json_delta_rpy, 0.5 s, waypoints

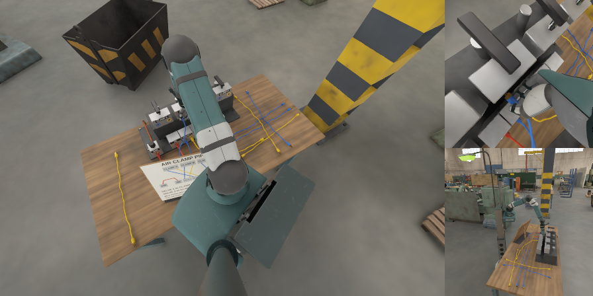R 547 -206 1001, 24 54 -80, -19 -79 -59, 8, tips 15 34 124, 21 60 125, 4 55 125. Base. Head -51 63. Camera -21 124 1811, 28 -35 -89, -78 -62 0

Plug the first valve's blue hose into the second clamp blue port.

{"arm": {"position": {"x": 12.2, "y": -4.8, "z": 1.1}, "rotation": {"roll": -0.1, "pitch": -0.7, "yaw": -0.5}, "grip": 0.00, "thumb": {"thumb_x": 3.4, "thumb_y": 23.0, "thumb_z": -8.4}, "index": {"index_x": -1.0, "index_y": -14.5, "index_z": -5.8}, "middle": {"middle_x": 0.7, "middle_y": -7.8, "middle_z": -3.8}}, "head": {"pan": 0.1, "tilt": 0.0}}
